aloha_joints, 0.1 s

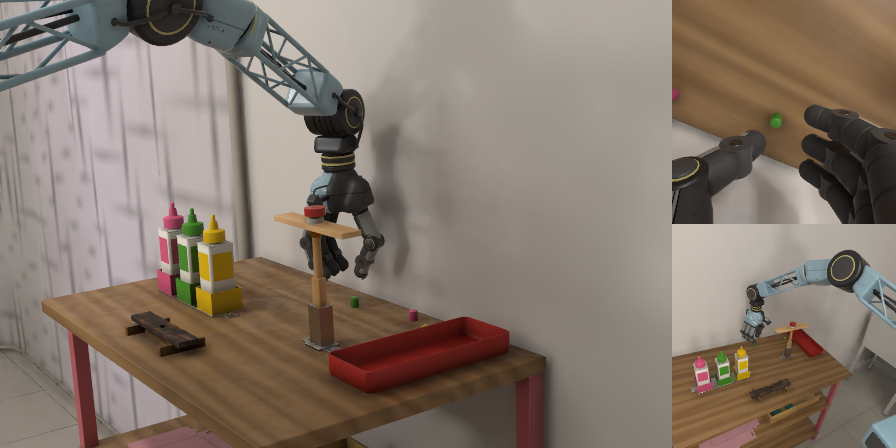R joints -10 69 21 55 -24 56 -90, 909 308 79, 4 2 -100, -52 85 0, 34, tips 0 -30 176, 30 27 178, 0 27 178, -30 27 178. Torso joints 583. Camera 165 -1229 516, 42 88 -21, 90 -44 -5
[-0.183, 1.213, 0.374, 0.963, -0.416, 0.979, -1.574, 0.22, 0.000, -0.030, 0.176, 0.030, 0.027, 0.178, 0.000, 0.027, 0.178, -0.030, 0.027, 0.178, 0.583]

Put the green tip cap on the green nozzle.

[-0.174, 1.225, 0.373, 0.953, -0.423, 0.970, -1.602, 0.23, 0.000, -0.030, 0.176, 0.030, 0.028, 0.178, 0.000, 0.028, 0.178, -0.030, 0.028, 0.178, 0.583]
